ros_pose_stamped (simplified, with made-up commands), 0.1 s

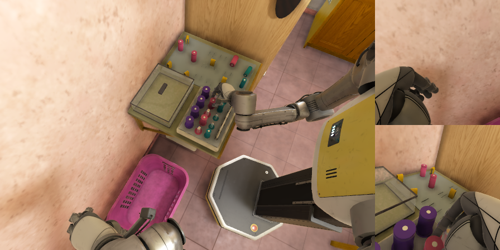R 449 -240 118, 32 11 -94, 31 -95 0, 19, tips 14 25 134, 17 71 136, 7 49 68, -12 46 60. L 579 345 380, 0 0 -100, -100 0 0, 104, tips 9 10 133, 25 -112 135, 6 -113 135, -11 -113 131. Base. Camera 426 245 950, 10 -36 -93, -93 -35 3
right_pose: {position: {x: 0.4493, y: -0.2401, z: 0.1179}, orientation: {x: -0.973, y: -0.154, z: -0.170, w: 0.027}}
right_gripper: {position: 0.0186}
right_thumb: {thumb_x: 0.0144, thumb_y: 0.0251, thumb_z: 0.1339}
right_index: {index_x: 0.0171, index_y: 0.0710, index_z: 0.1358}
right_middle: {middle_x: 0.0070, middle_y: 0.0488, middle_z: 0.0675}
right_ring: {ring_x: -0.0115, ring_y: 0.0463, ring_z: 0.0600}
left_pose: {position: {x: 0.5792, y: 0.3454, z: 0.3800}, orientation: {x: 0.707, y: -0.707, z: 0.000, w: 0.001}}
left_gripper: {position: 0.1037}
left_thumb: {thumb_x: 0.0088, thumb_y: 0.0099, thumb_z: 0.1331}
left_index: {index_x: 0.0249, index_y: -0.1125, index_z: 0.1348}
left_middle: {middle_x: 0.0065, middle_y: -0.1126, middle_z: 0.1353}
left_ring: {ring_x: -0.0114, ring_y: -0.1132, ring_z: 0.1313}
base: {forward: 0.0000, left: 0.0000, turn_left: 0.000}

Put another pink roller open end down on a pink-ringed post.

right_pose: {position: {x: 0.4514, y: -0.2437, z: 0.1360}, orientation: {x: -0.972, y: -0.163, z: -0.169, w: 0.028}}
right_gripper: {position: 0.0289}
right_thumb: {thumb_x: 0.0135, thumb_y: 0.0197, thumb_z: 0.1338}
right_index: {index_x: 0.0171, index_y: 0.0807, index_z: 0.1349}
right_middle: {middle_x: 0.0070, middle_y: 0.0478, middle_z: 0.0735}
right_ring: {ring_x: -0.0110, ring_y: 0.0438, ring_z: 0.0661}
left_pose: {position: {x: 0.5795, y: 0.3455, z: 0.3798}, orientation: {x: 0.707, y: -0.707, z: 0.000, w: 0.001}}
base: {forward: 0.0001, left: 0.0001, turn_left: 0.000}
